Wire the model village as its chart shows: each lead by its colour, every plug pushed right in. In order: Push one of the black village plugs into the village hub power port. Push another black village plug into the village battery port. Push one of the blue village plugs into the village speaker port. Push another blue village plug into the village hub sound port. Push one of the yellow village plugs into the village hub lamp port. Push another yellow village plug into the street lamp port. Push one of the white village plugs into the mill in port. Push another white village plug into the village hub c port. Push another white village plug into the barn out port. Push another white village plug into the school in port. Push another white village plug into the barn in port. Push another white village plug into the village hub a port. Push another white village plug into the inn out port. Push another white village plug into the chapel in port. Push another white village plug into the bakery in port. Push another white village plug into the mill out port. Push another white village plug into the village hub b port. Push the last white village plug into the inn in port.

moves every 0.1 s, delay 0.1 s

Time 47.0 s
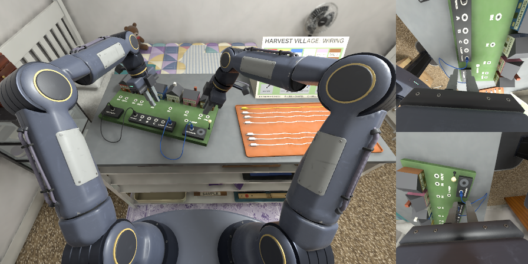C555 R507631369467594501497500400018e564550308 L455630378524596486544502590018e424559315 E500554

R547499491499499484500 L488499483504487513500
R548500491500499485500 L487500482503488513500
R548501491500499485500 L487501481503488513500
R548501491499499485500 L487500481503488513500
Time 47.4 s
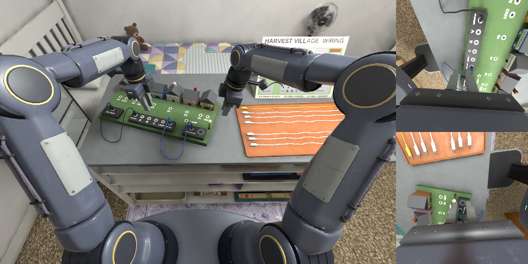C555 R526629365488599501498501400018e566546301 L450630371508600494526504597018e426549305 E500554

R547500491499499484500 L487500481504488513500
R548500490500499484500 L487500482504487514500
R542500491500499486500 L489500483503489512500
R535500493499500489500 L491500487502491509500
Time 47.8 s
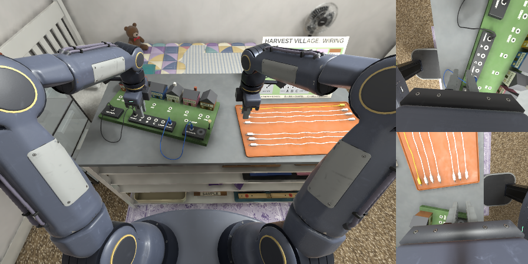C555 R545629361509600500500500400018e567543296 L444629363490599500508501600018e428543296 E500554

R521500497499500493500 L494501492501494506500
R509501500
L499501500
hold
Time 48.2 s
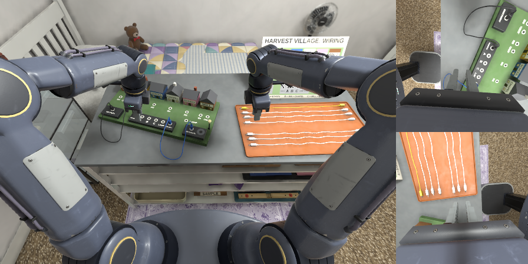C555 R553628359518598499500499400018e568542293 L442629360483598500501500600018e429541293 E500554

R500502501
B500498500
B501493500
B502484500
B502475500
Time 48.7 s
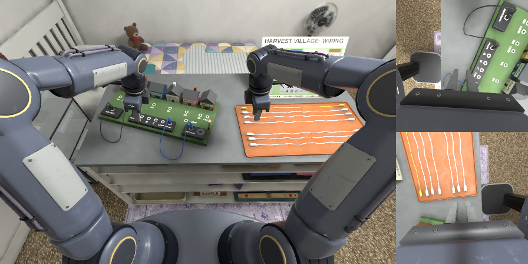C555 R553628359518598499500499400018e569542294 L442629360483599500501500600018e430541293 E500554

B503466501
B504458501
B504451501
B504445501
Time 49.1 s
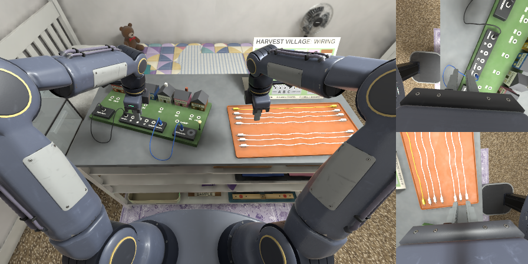C555 R553628359518598499500499400018e569542294 L443629360483599500501500600018e430541293 E500554

B505439501
B506435501
B507430501
B507427501
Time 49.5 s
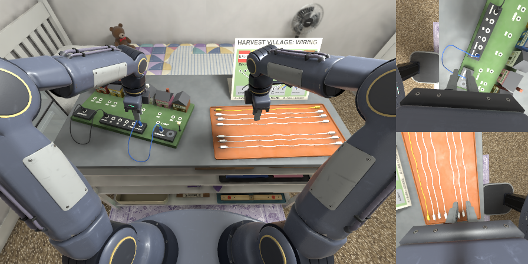C555 R553628359518598499500499400018e568542294 L442629360483599500501500600018e429541293 E500554

B507426501
B506425501
B506427501
B506427501
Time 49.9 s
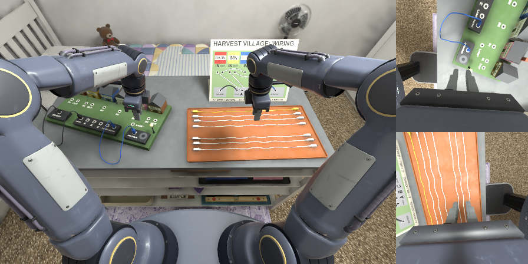C555 R553628359518598499500499400018e568542294 L442629360483598500501500600018e429541293 E500554

B506430501
B506434501
B506437501
B505444500
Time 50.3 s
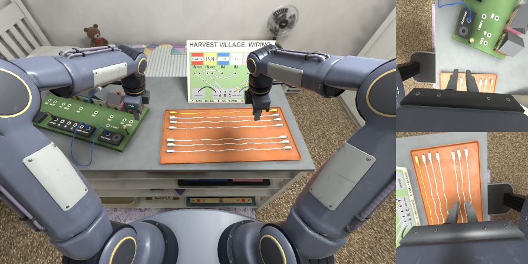C555 R553628359517598499500499400018e568542294 L442629360483598500501500600018e429541293 E500554

B505449500
L499502501 B504456500
B503464501
B502474501
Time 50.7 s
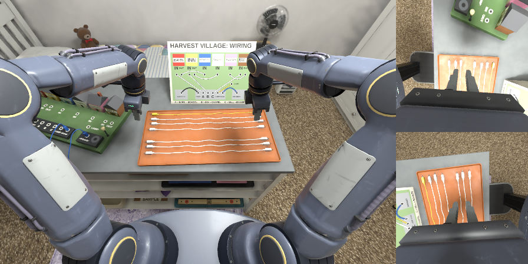C555 R553628359517598499500499400018e568542294 L442629360483598500501500600018e429541293 E500554

B502481500
B501490500
hold
hold
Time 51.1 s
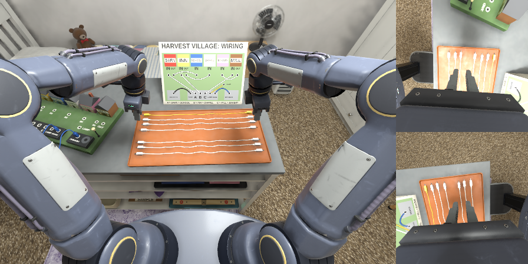C555 R553628359517598499500499400018e568542293 L442629360482598500501500600018e429541293 E500554

hold
hold
R501503503500500499500 L500503503500500501500
R502509511500499495500 L498509510500500505500
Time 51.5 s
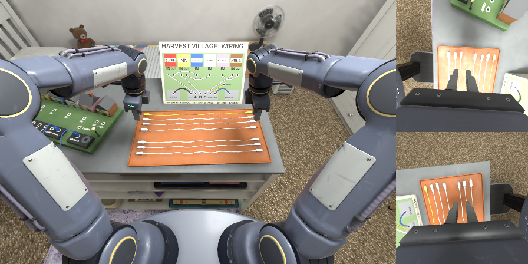C555 R553628359518598499500499400018e568542294 L442629360483598500501500600018e429541293 E500554

R505516521501498490500 L496515519500500511500
R507522530501498484500 L494522527499499516500
R509525534501497482500 L492525531499499518500
R508526536502497481500 L492526532500499519500
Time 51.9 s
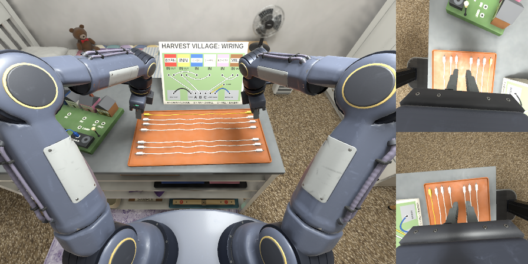C555 R555633366530595501502500400018e563545302 L441634366470595500500500600018e435545302 E500554

R509526536502497480500 L492526533500499520500
R508525536502497480500 L493525533500500519500
R508525536502497481500 L493525532500500519500
R508525536502497481500 L493524532500499520500
